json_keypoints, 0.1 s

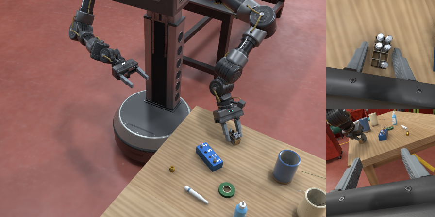R 481 194 122, 35 93 -9, 94 -35 0, 74. L 496 648 26, 36 50 -79, 82 -58 0, 46. Camera 1478 837 1057, -65 -34 -68, -48 88 1
{"right": {"points": [439.5, 81.5, 133.2, 436.9, 209.8, 122.2, 524.8, 177.4, 122.7]}, "left": {"points": [453.1, 587.2, 120.0, 522.6, 628.5, 25.4, 468.8, 666.7, 25.6]}}

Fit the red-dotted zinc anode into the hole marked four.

{"right": {"points": [439.5, 81.4, 133.2, 437.0, 209.8, 122.2, 524.9, 177.4, 122.7]}, "left": {"points": [453.2, 587.3, 124.1, 522.8, 628.7, 29.6, 469.0, 666.9, 29.8]}}
